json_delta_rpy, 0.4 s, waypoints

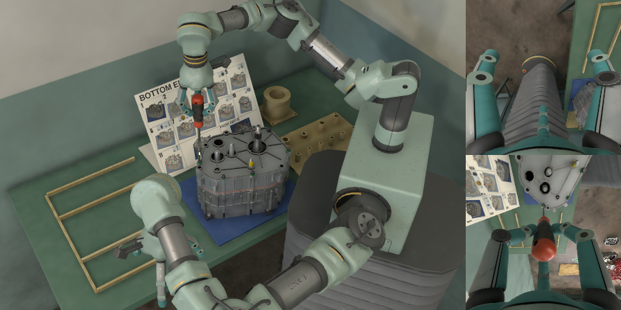R 519 -71 388, 0 0 -100, -38 92 0, 27, tips 0 -20 146, 19 11 146, -20 12 146. L 409 369 312, 0 0 -100, 98 -19 0, 142, tips 0 82 146, 71 -41 147, -71 -41 147. Base. Camera 53 927 1295, 24 -67 -70, -94 -35 0

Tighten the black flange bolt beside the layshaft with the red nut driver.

{"right": {"position": {"x": 0.0, "y": 1.3, "z": 0.6}, "rotation": {"roll": 0.0, "pitch": 0.2, "yaw": 58.9}, "grip": 0.08, "thumb": {"thumb_x": -1.0, "thumb_y": 4.8, "thumb_z": -2.1}, "index": {"index_x": -15.4, "index_y": -3.7, "index_z": -6.4}, "middle": {"middle_x": 17.0, "middle_y": -6.1, "middle_z": -7.7}}, "left": {"position": {"x": -0.1, "y": 0.1, "z": 0.0}, "thumb": {"thumb_x": 0.0, "thumb_y": 0.0, "thumb_z": 0.4}, "index": {"index_x": -0.1, "index_y": 0.0, "index_z": 0.0}, "middle": {"middle_x": 0.3, "middle_y": 0.5, "middle_z": -0.1}}, "base": {"forward": 0.0, "left": -0.1, "turn_left": 0.0}}
